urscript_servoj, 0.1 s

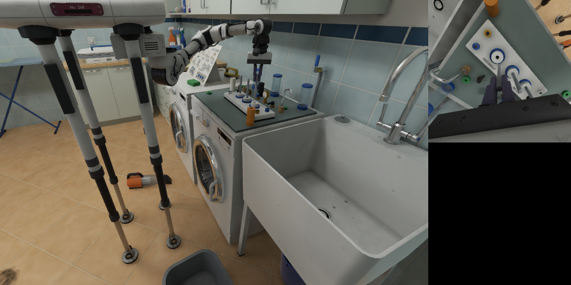R joints -38 110 76 107 -114 -97 48, 659 -152 1032, -1 0 -100, -86 52 1, 11. Torso joints 584. Base. Camera 78 -1023 1307, 31 78 -53, 93 -38 -1
servoj([-0.6634, 1.9270, 1.3226, 1.8647, -1.9936, -1.6923, 0.8420])
rq_move(230)
set_torso([0.584])
set_base([0.000, 0.000, 0.0000])

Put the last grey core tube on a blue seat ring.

servoj([-0.6330, 1.9231, 1.3242, 1.8743, -1.9924, -1.6884, 0.8042])
rq_move(255)
